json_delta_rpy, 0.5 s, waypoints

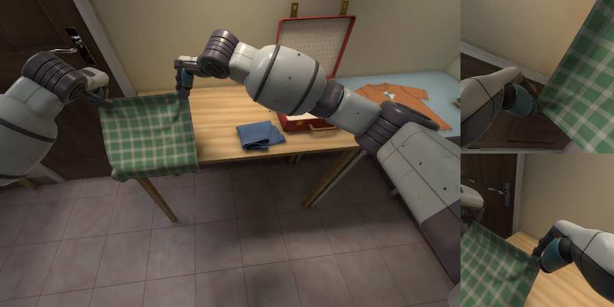R 792 99 187, 6 37 -93, 95 27 17, 0, tips 20 51 153, 31 64 155, 4 57 153. L 788 393 174, 22 44 -87, -97 16 -17, 0, tips 20 -53 153, 32 -65 156, 6 -58 152. Base. Head -6 54. Camera 210 -8 599, 59 -6 -81, -10 -99 0

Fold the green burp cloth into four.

{"right": {"position": {"x": 21.6, "y": 0.5, "z": 7.5}, "rotation": {"roll": 0.0, "pitch": -0.1, "yaw": -0.1}, "thumb": {"thumb_x": 5.7, "thumb_y": 34.6, "thumb_z": -16.3}, "index": {"index_x": -3.7, "index_y": -26.5, "index_z": -12.9}, "middle": {"middle_x": 2.5, "middle_y": -8.4, "middle_z": -4.7}}, "left": {"position": {"x": 21.7, "y": 0.6, "z": 7.9}, "rotation": {"roll": 0.1, "pitch": -0.1, "yaw": 0.0}, "thumb": {"thumb_x": 6.0, "thumb_y": -34.8, "thumb_z": -16.9}, "index": {"index_x": -4.3, "index_y": 27.5, "index_z": -13.2}, "middle": {"middle_x": 1.0, "middle_y": 6.8, "middle_z": -3.5}}}
